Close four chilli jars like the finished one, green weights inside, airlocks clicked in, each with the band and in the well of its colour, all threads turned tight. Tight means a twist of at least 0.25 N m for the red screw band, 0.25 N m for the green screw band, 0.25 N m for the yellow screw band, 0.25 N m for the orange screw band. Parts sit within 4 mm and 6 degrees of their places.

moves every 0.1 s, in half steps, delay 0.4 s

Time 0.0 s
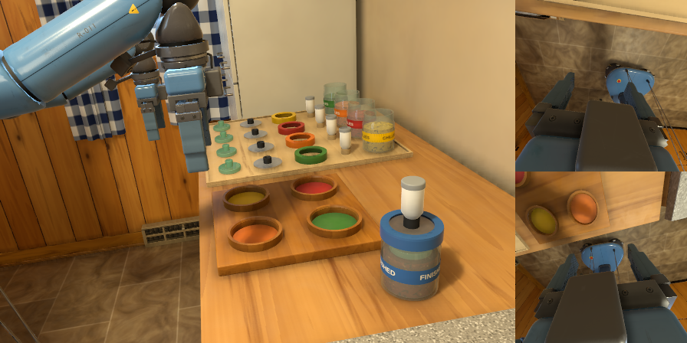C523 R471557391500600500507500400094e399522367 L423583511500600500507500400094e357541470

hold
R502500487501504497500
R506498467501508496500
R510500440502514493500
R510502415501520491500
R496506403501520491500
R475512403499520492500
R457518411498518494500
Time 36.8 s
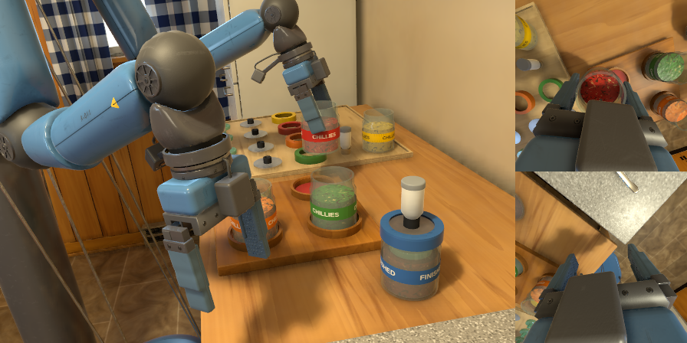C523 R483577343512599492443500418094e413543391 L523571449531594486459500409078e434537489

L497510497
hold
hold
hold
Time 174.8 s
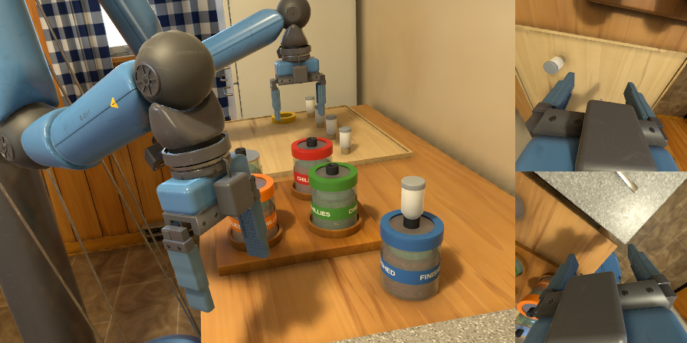C523 R483577344512599492443500418094e413543391 L515576496500600500403500476094e437537501

L497516587500426500500
L497516587500426500500
L497514587502428499500
L497514587502428499500
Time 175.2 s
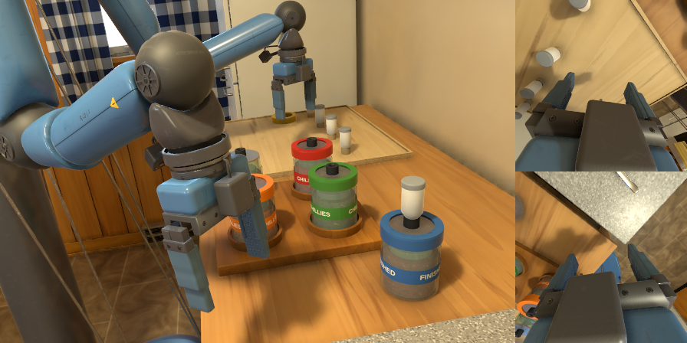C523 R483577343512599492443500418094e413543391 L514579516499600500431499427094e437537507

L497514587502428499500
L497514587503428501500
L497516587501426502500
L497514587500426500500
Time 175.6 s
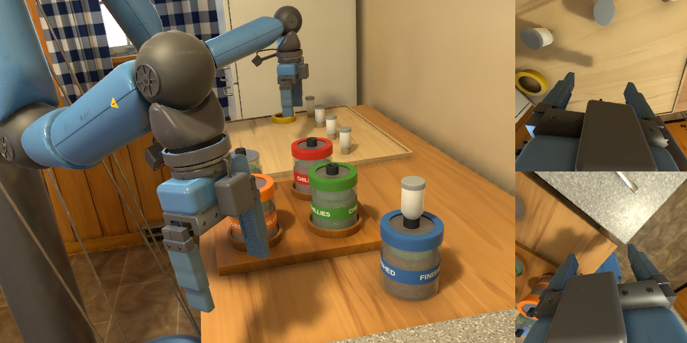C523 R483577344512599492443500418094e413543391 L513583536500600500482499402094e438535514

L497514587502428499500
L497516587502428499500
L496516585502430499500
L496516579502434499500
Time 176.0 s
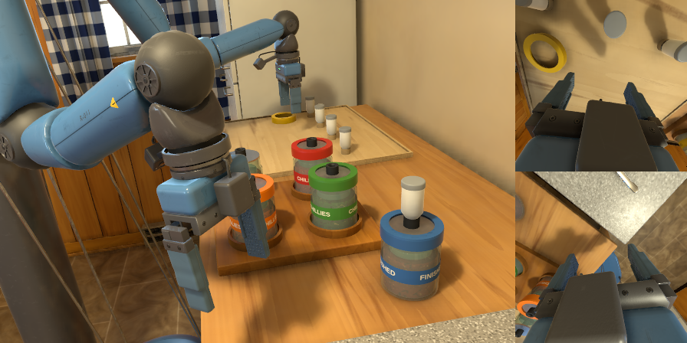C523 R483577343512599492443500418094e413543391 L512587558499600499544500410094e442532522

L497518558502450499500
L499516536502468499500
L499510517500486500500
L499502504
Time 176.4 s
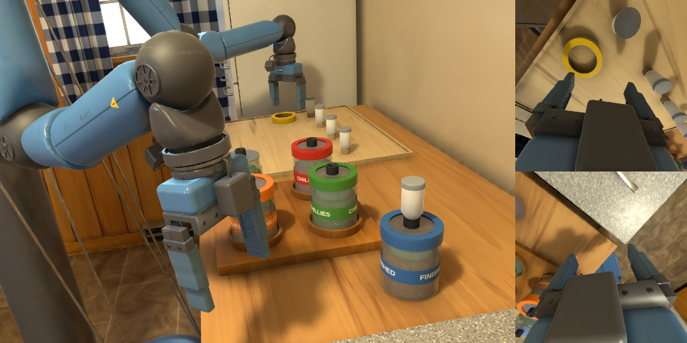C523 R483577344512599492443500418094e413543391 L512591577499600499584500446094e446527532

L500498500502500499500
hold
hold
L489518497
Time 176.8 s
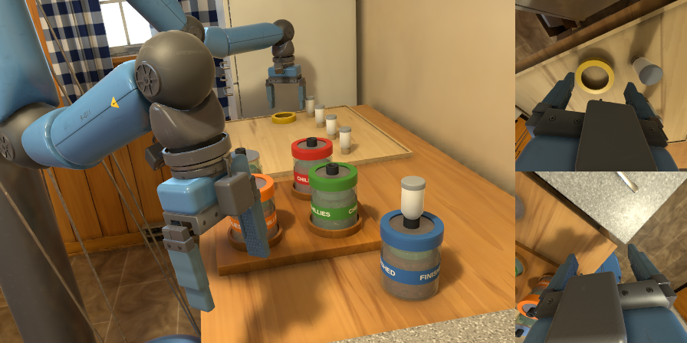C523 R483577344512599492443500418094e413543391 L511593582499600499591500459094e448524535

L480536498499498498500
L482542497
L493538498500498500478
L497522499
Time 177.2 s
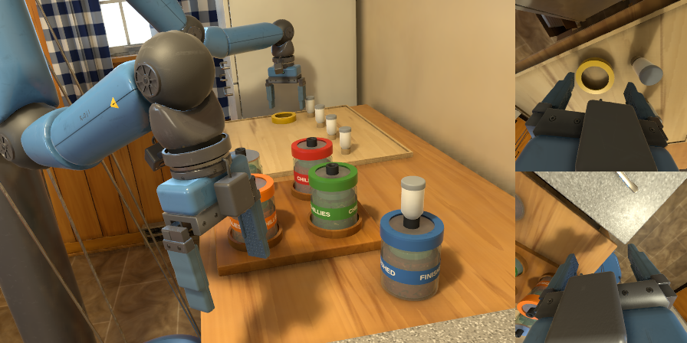C523 R483577343512599492443500418094e413543391 L511593582500600500591500459094e447525534

L500506500
hold
hold
hold
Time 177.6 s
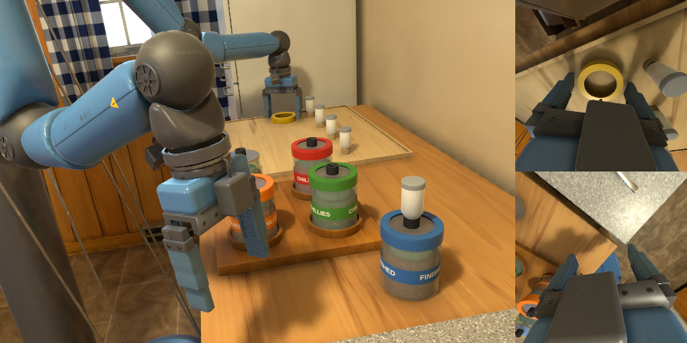C523 R483577344512599492443500418094e413543391 L508602581500600500592500461094e446526534

L499496498
L498486486500498500500
L494474468500494500500
L489470440499490498500
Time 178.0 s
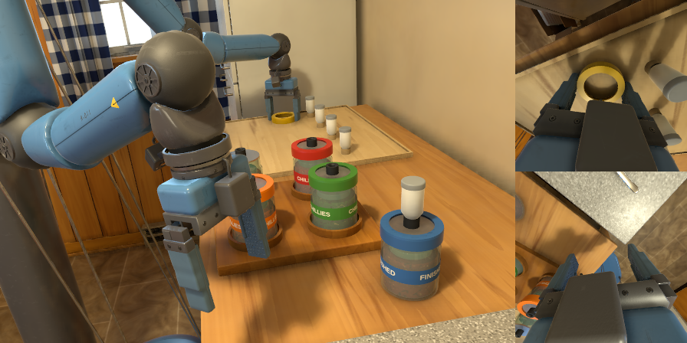C523 R483577343512599492443500418094e413543391 L508603581500600500592500461081e446526534

L484470419501488497500
L483472407501486497500
L481474403499486498500
L481476403499486498500
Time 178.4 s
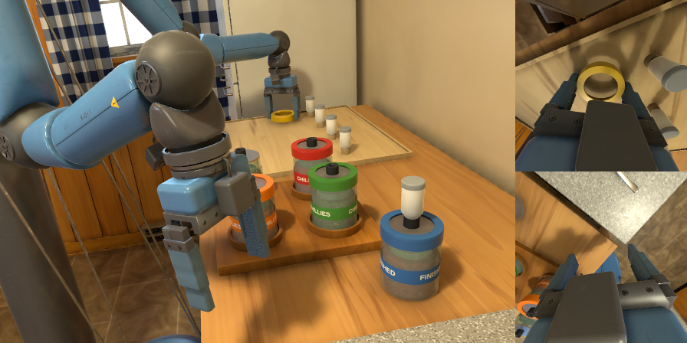C523 R483577344512599492443500418094e413543391 L508599576500600500593500464081e441531528

L481478403499484496500
L483478402499484496500
L484478404497484497500
L482476405497486497500
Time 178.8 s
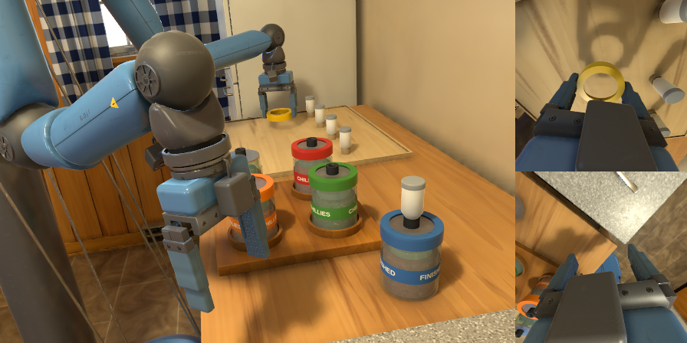C523 R483577343512599492443500418094e413543391 L504592556502600501596498473081e431538516

L481476403497486497500
L483478402497484497500
L483478402497484497500
L484476404495486497500
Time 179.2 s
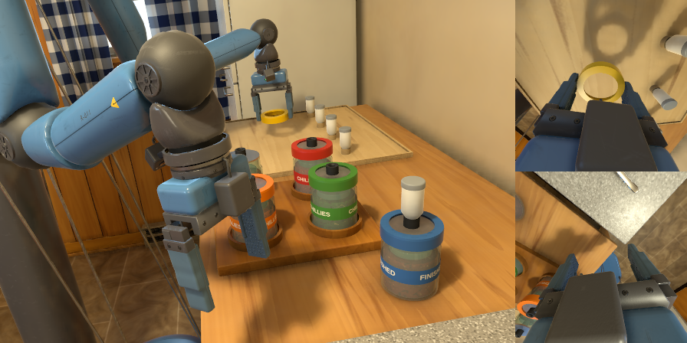C523 R483577344512599492443500418094e413543391 L500587534505600501599495486081e421541507

L483476402495486497500
L483476402495486497500
L483478402495486497500
L483476402493484498500
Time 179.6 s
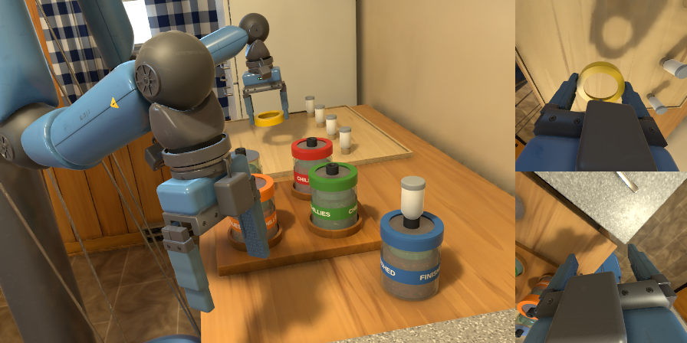C523 R483577343512599492443500418094e413543391 L495581510508600500600492499081e413543503

L483476402493484498500
L483478402494486500500
L483476402494486500500
L483476402493486498500
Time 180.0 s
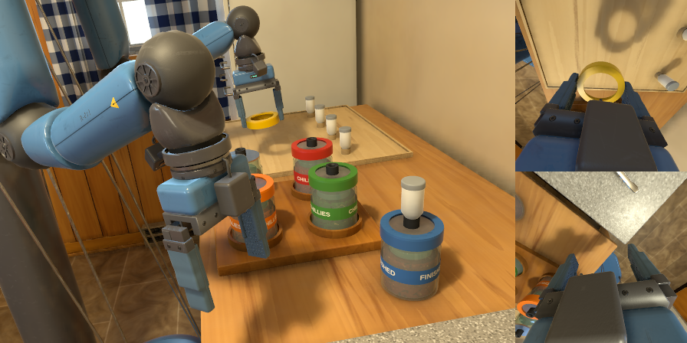C523 R483577343512599492443500418094e413543391 L491576488511599498599490511081e410543501

L485476402491486499500
L485476400492486501500
L483480402494486502500
L483496407499486509500
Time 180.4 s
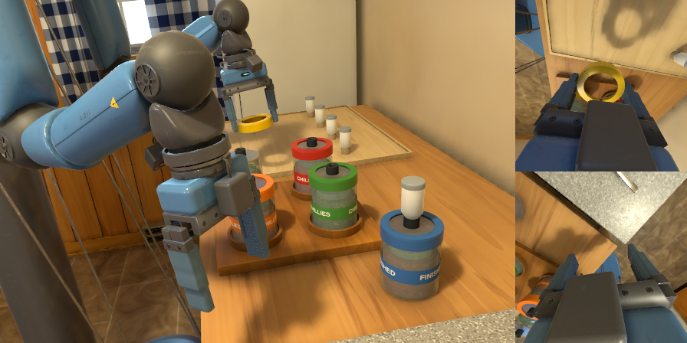C523 R483577344512599492443500418094e413543391 L487571467512599495597489522081e412543499

L484510417502486514500
L488522443504490513500
L493530471505496509500
L497520490
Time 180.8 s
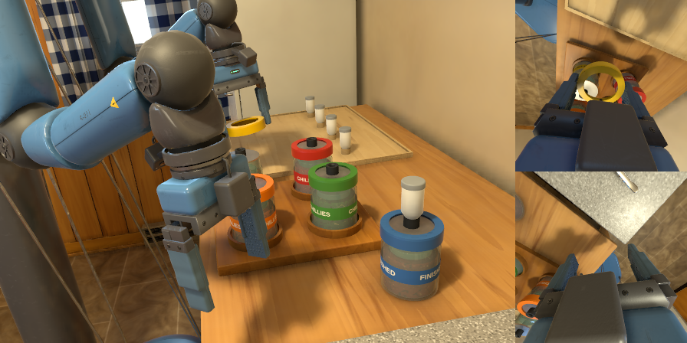C523 R483577344512599492443500418094e413543391 L484567448511599493594491532081e418541492

hold
L499500503500500500500
hold
L500500500501500502500
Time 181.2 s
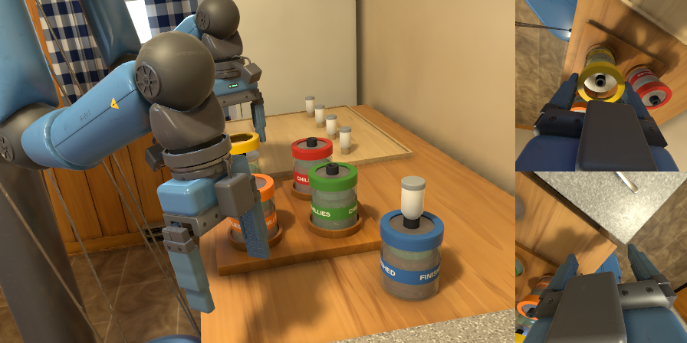C523 R483577343512599492443500418094e413543391 L481572437503600497593498537081e422540487

L501506497504500505500
L504512499506500506500
L502516499
L500516500
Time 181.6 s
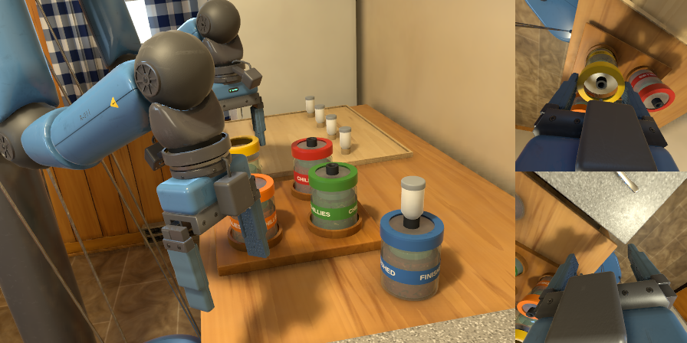C523 R483577344512599492443500418094e413543391 L481572437503600497593498537081e422540487

L498516501
L500512500
L500508500
hold
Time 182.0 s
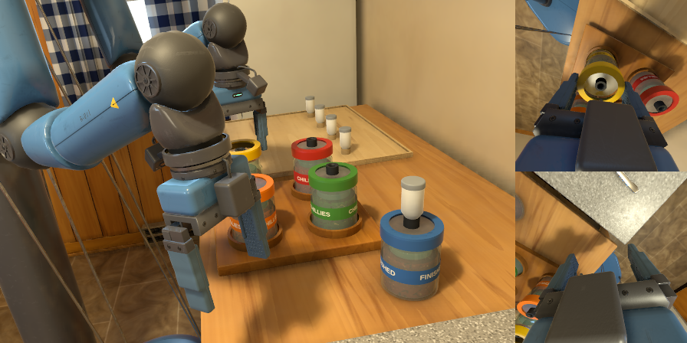C523 R483577343512599492443500418094e413543391 L482576437500600500593500537081e423540486

hold
L500504500500526500500
L500504500500558500500
L500504500500582500500
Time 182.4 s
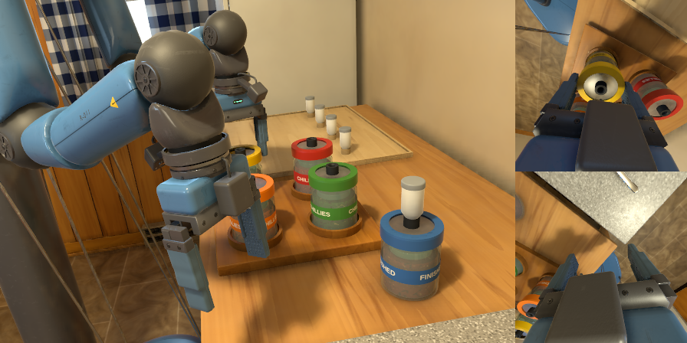C523 R483577344512599492443500418094e413543391 L482577437500600500593500537081e423540486

L498504501500598500500
L498504501500604500500
L498504501501606502500
L499504503501606502500
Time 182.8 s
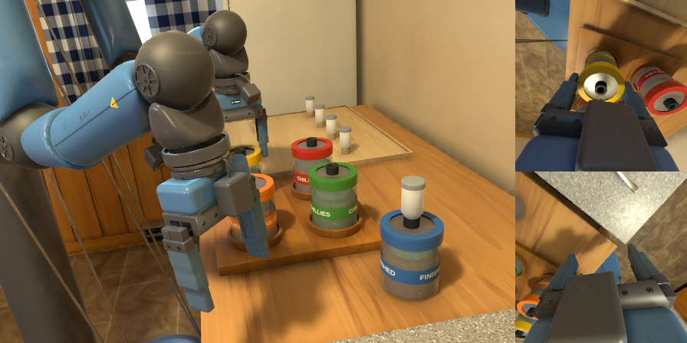C523 R483577344512599492443500418094e413543391 L482577437500600500600500500081e423540486

L499504503500606500500
L499504503500606500500
L499504503501606502500
L499504503501606502500
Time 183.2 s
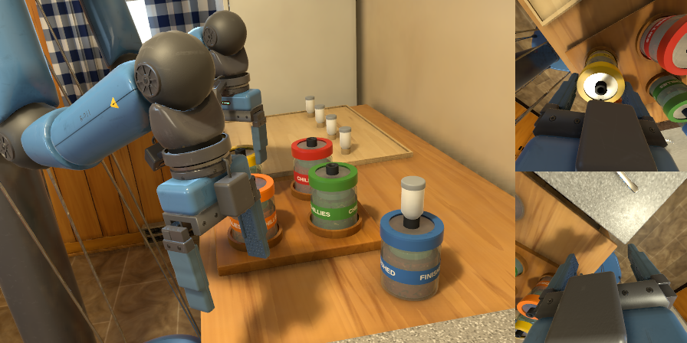C523 R483577344512599492443500418094e413543391 L482577437500600500576500436081e422540486

L501504502500606500500
L501504502500606500500
L501504502500604500500
L501504502500604500500
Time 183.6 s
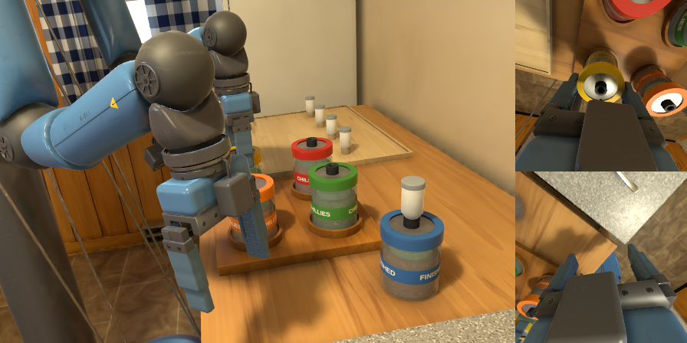C523 R483577343512599492443500418094e413543391 L482578437500600500506500400081e422540487

L501504502500606500500
L501504502500606500500
L501504502500606500500
L501504502500606500500
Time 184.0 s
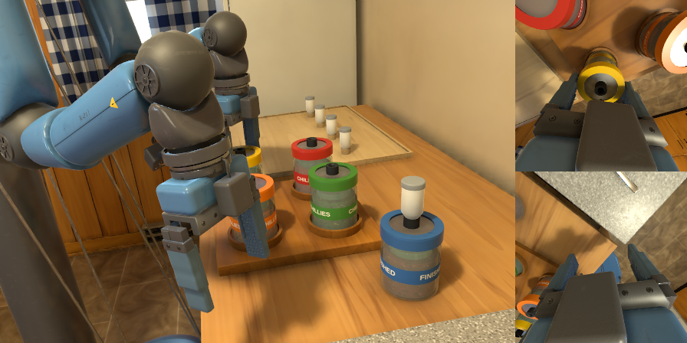C523 R483577343512599492443500418094e413543391 L482578437500600500433500426081e422540487

L501504502501606502500
L501504502501606502500
L501504502500606500500
L500504500500606500500
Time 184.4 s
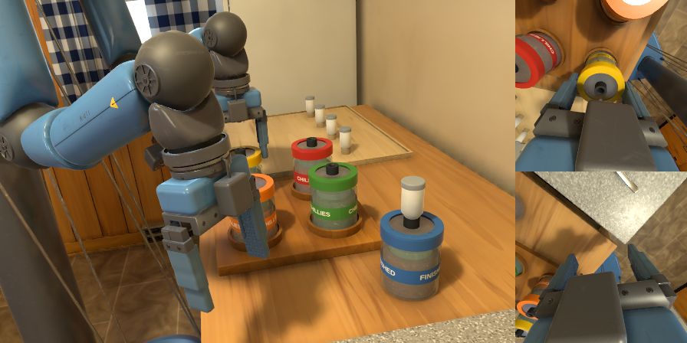C523 R483577343512599492443500418094e413543391 L482578437500600500400500498081e422540487

L500504500501606502500
L500504500501606502500
L500504500500606500500
L500504500500606500500
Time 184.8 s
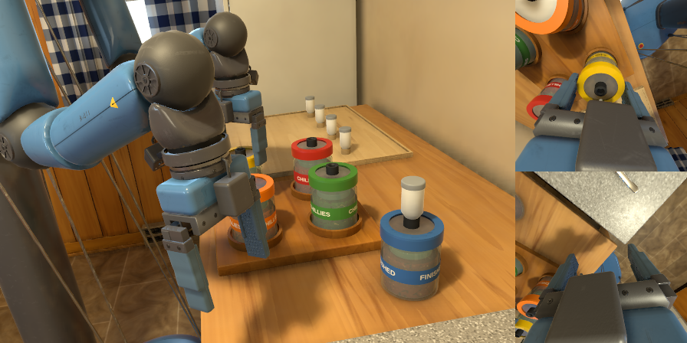C523 R483577343512599492443500418094e413543391 L482578437500600500429500571081e422540487

L500504500501598502513
L500504500500562500500
L500504500500522500500
hold
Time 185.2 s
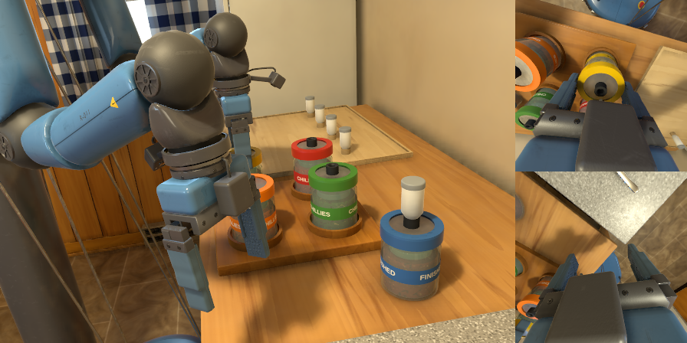C523 R483577344512599492443500418094e413543391 L482578437500600500502500600081e422540487

hold
hold
L500498500500494500500
L499498503500460500500
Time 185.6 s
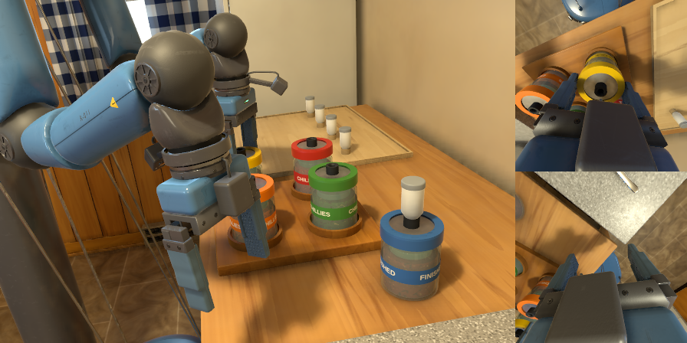C523 R483577344512599492443500418094e413543391 L482579437500600500539500592094e422540487

L499500503500422500500
L500502500500406500500
L500500500500404500500
L500500500502404499500
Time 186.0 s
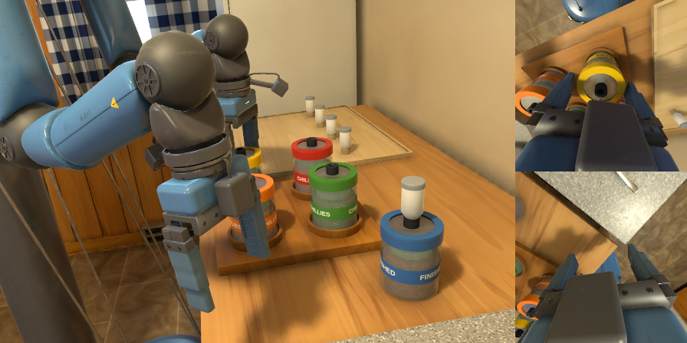C523 R483577343512599492443500418094e413543391 L482579437500600500533500594094e422540487

L498500501502404499500
L498500501500404500500
L500500500500402500500
L500500500500402500500
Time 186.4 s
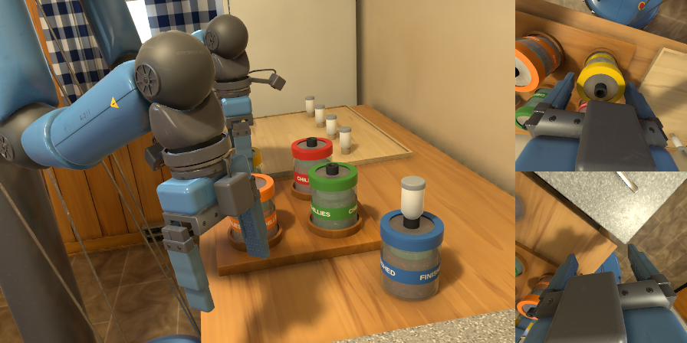C523 R483577343512599492443500418094e413543391 L482579437500600500463500593094e422540487

L500500500500404500500
L500500500500404500500
L500500500500404500500
L500500500500404500500
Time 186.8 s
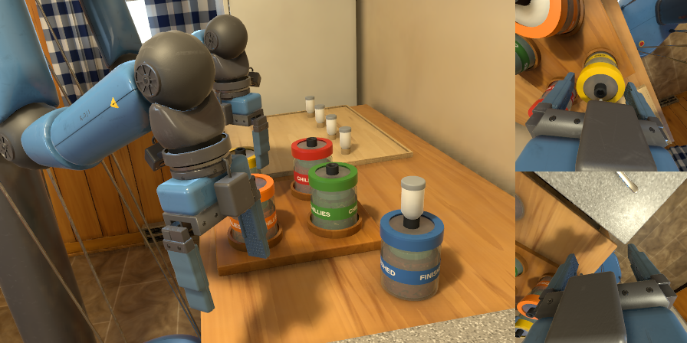C523 R483577343512599492443500418094e413543391 L482579437500600500410500543094e422540487

L498500501500404500500
L498500501500404500500
L500500500500404500500
L500500500500404500500
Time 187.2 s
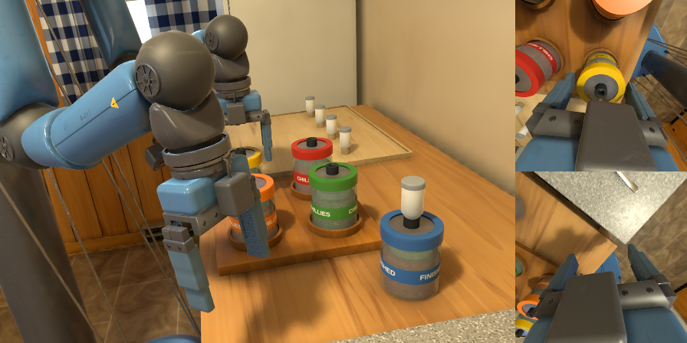C523 R483577343512599492443500418094e413543391 L482579437500600500404500471094e422540487

L500500500500410500478
L500500500500444500500
hold
hold
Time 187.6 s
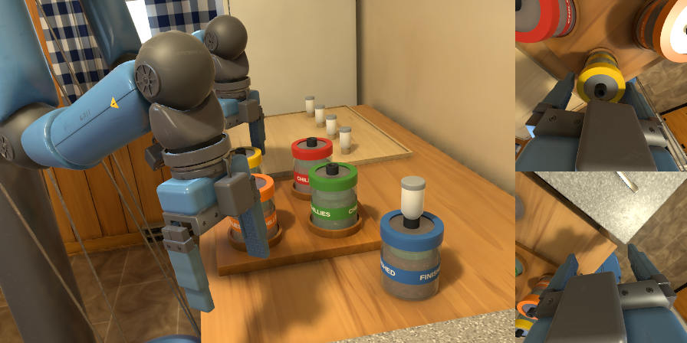C523 R483577343512599492443500418094e413543391 L482579437500600500449500414094e422540487

hold
hold
hold
hold
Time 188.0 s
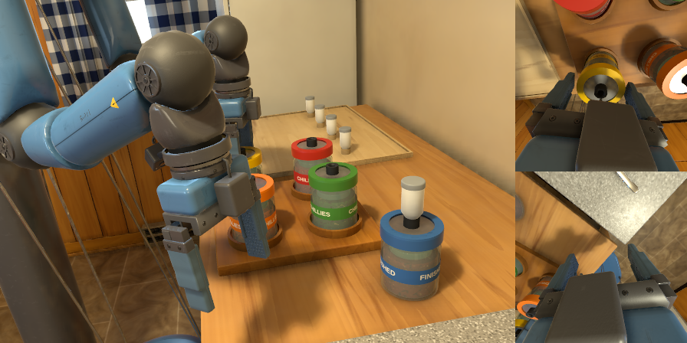C523 R483577343512599492443500418094e413543391 L482579437500600500481500402082e422540487

L500502500500518500500
L499508503500552500500
L499514503500574500500
L499516503501580502500
L499518503501582502500
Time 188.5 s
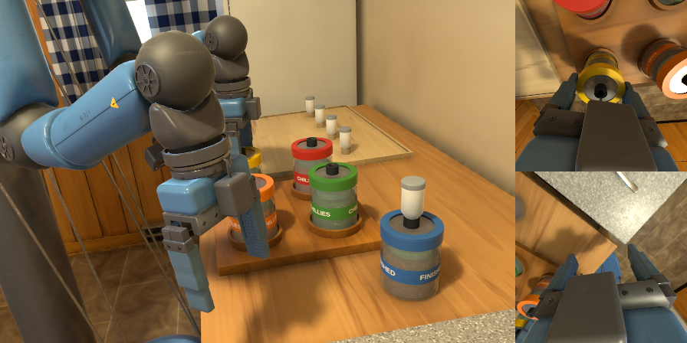C523 R483577343512599492443500418094e413543391 L482579437500600500476500403082e422540487

L499518503501582502500
L499520503501582502500
L499520503501582502500
L499520503501582502500
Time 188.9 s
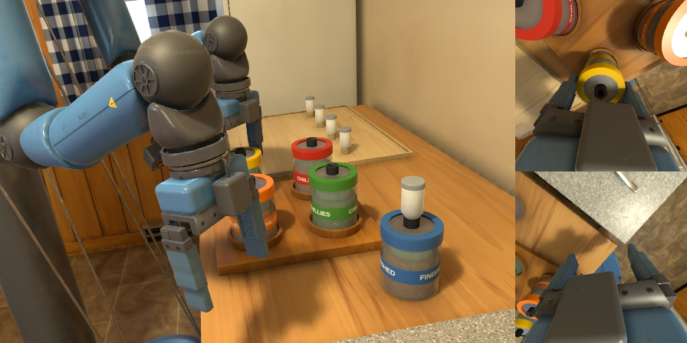C523 R483577344512599492443500418094e413543391 L482580437500600500426500433082e422540487

L499518503501582502500
L499518503501582502500
L499518503500584500500
L499520503500584500500
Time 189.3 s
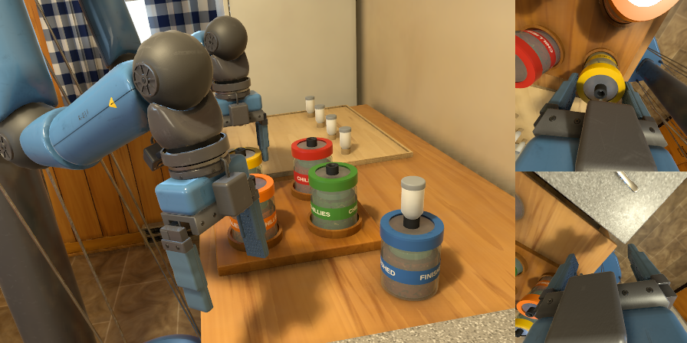C523 R483577344512599492443500418094e413543391 L482580437500600500400500497082e422540487

L499520503501582502500
L499518503501578502500
L499518503501564502500
L499518503501550502500
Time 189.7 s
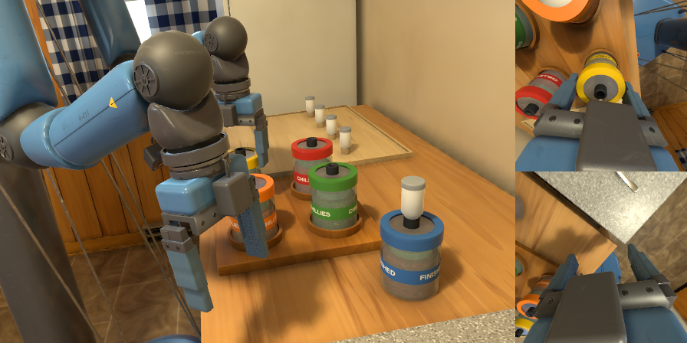C523 R483577344512599492443500418094e413543391 L482580437500600500417500556082e422540487

L499518503500544500500
L499520503500542500500
L499518503501544502500
L499518503501546502500
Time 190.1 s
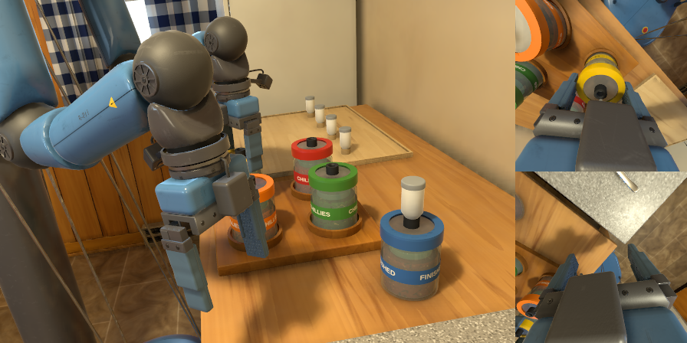C523 R483577344512599492443500418094e413543391 L482580437500600500447500585082e422540487

L499518504501546502500
L499518503501540502500
L499518503502524499500
hold
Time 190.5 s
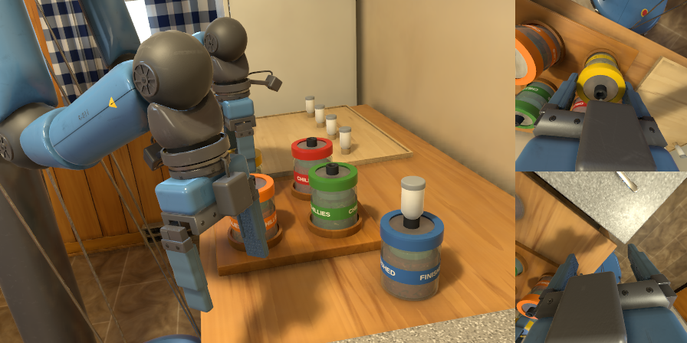C523 R483577344512599492443500418094e413543391 L482580437500600500480500598082e422540487

hold
L499508503501504502500
L501500502501504502513
hold
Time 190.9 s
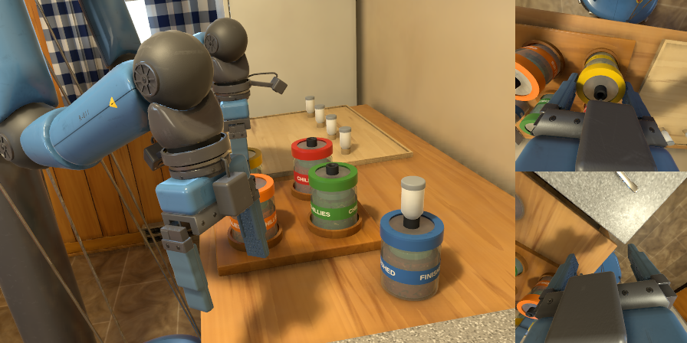C523 R483577344512599492443500418094e413543391 L482580437501600500493500600082e422540487

hold
L498498501
L498494501
L500476500
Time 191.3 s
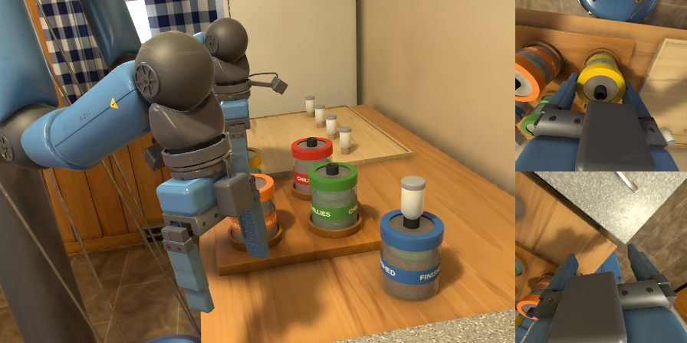C523 R483577343512599492443500418094e413543391 L482580437500600500495500600089e422540487

L505458503497494499500
L526462517491468490500
L545476536484442484494
L553488546486430488500
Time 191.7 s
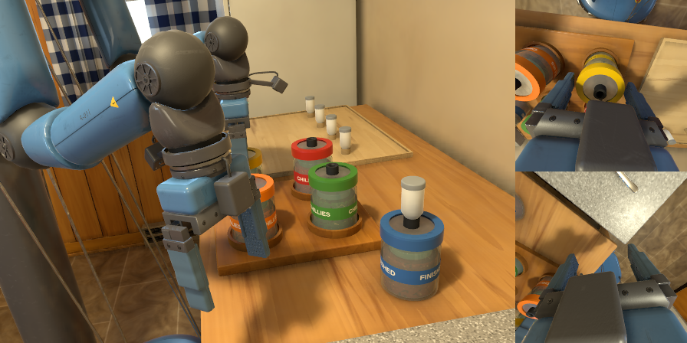C523 R483577344512599492443500418094e413543391 L482578437500600500495500600094e422540487

L554496550487426494489
L554502552489426497500
L554506552492424501487
L554504550492424501500
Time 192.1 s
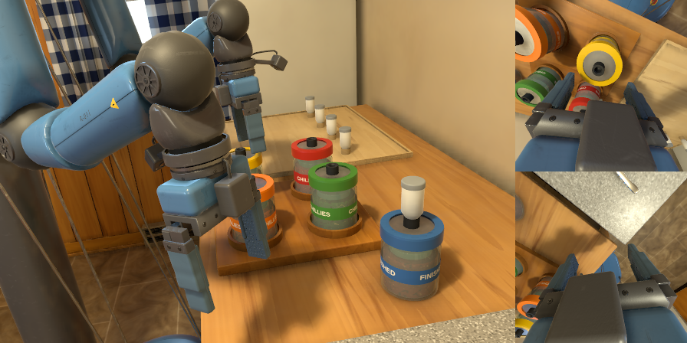C523 R483577343512599492443500418094e413543391 L490572444509599493458511590094e422540490

L554504550489424499495
L553506552489424499500
L553504554490426501495
L554504552488426502500
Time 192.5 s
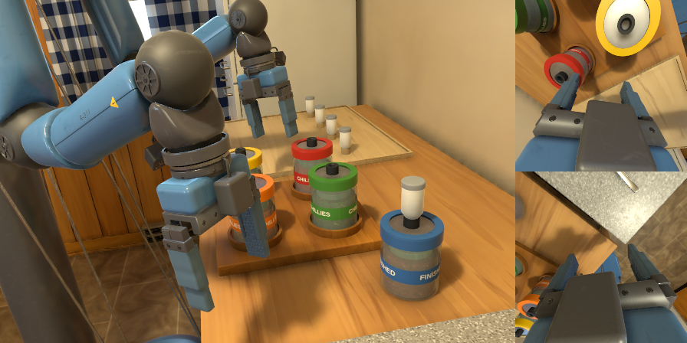C523 R483577343512599492443500418094e413543391 L503573455515599492416517551079e425540492

L554504552487424500496
L554504552487424498500
L554504552487424498495
L553504552487424500500
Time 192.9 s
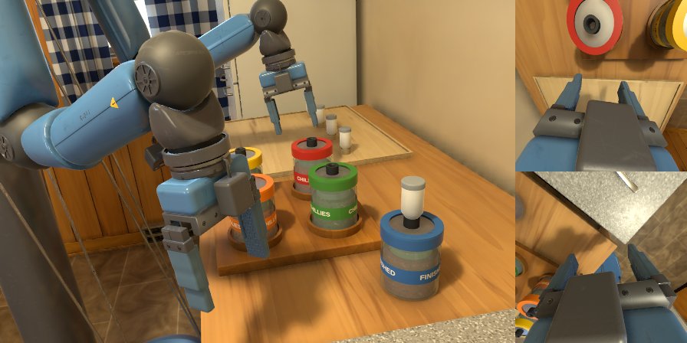C523 R483577344512599492443500418094e413543391 L515574467518598493402518495069e431539494

L553504552487426500496
L553506552485426499500
L553508552485426499497
L550516551487428504500
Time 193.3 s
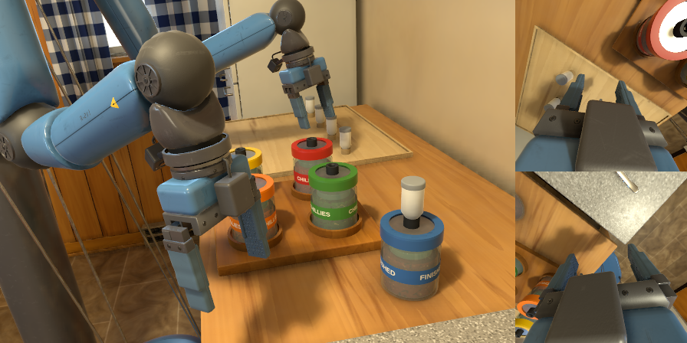C523 R483577343512599492443500418094e413543391 L528575480523597495427514433056e437536496

L544524547490434509500
L531528536493450511500
L517528522495468512500
L507518510498484507500
